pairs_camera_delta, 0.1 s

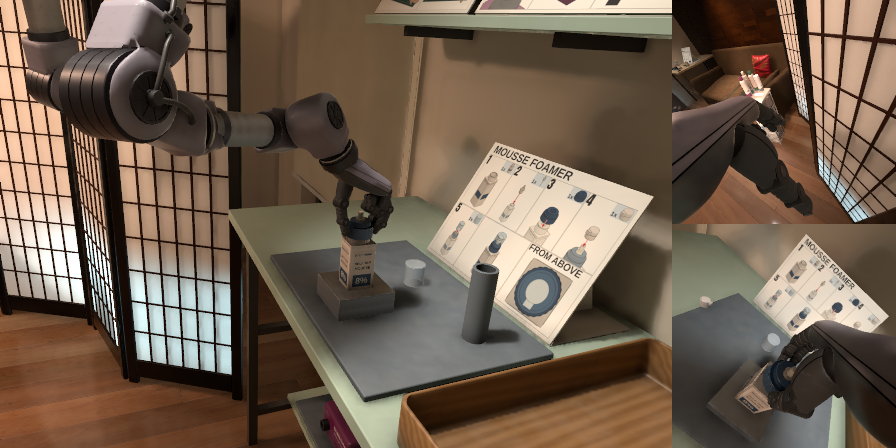R 41 4 922, -6 93 36, 86 -13 49, 40, tips 14 20 124, 23 74 125, 5 75 125, -12 43 55, -28 40 51. L -496 -382 1345, 7 76 64, 94 17 -30, 96, tips 15 12 123, 26 -105 124, 5 -106 125, -16 -106 122, -40 -102 103. Base. Camera 495, 6 -93 -36

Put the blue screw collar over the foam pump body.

R: position x=+0 y=+0 z=+1 rotation rx=-2.0 ry=+24.2 rz=+9.1 grip=-15 thumb thumb_x=+5 thumb_y=+34 thumb_z=-11 index index_x=-1 index_y=-17 index_z=-4 middle middle_x=+0 middle_y=-17 middle_z=-6 ring ring_x=+0 ring_y=+0 ring_z=+0 little little_x=+0 little_y=+0 little_z=+0 | L: position x=+0 y=+0 z=+0 | base forward=+0 left=+0 turn_left=+0.0
